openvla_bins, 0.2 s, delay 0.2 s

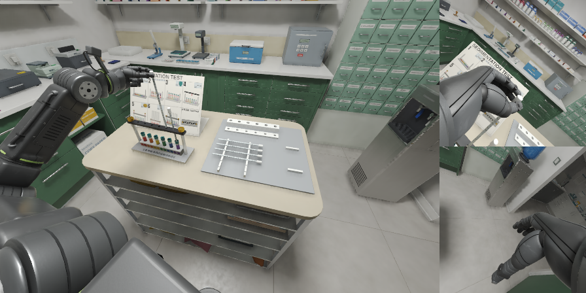R 480 178 225, 0 74 67, 87 -33 37, 81, tips 13 -10 103, 18 89 104, 3 90 105, -11 90 102, -24 88 86. L -229 -238 525, 87 -16 47, 47 56 -69, 7, tips 13 -28 104, 20 -48 105, 5 -49 105, -8 -35 49, -17 -32 46. Base. Head 31 42. Camera 1394, 0 -74 -67

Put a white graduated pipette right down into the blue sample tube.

128 128 128 128 128 128 255 128 128 128 128 128 128 128 128 128 128 128 128 128 128 128 128 134 133 128 128 128 0 128 128 128 128 128 128 128 128 128 128 128 128 128 128 128 128 128 128 128 128
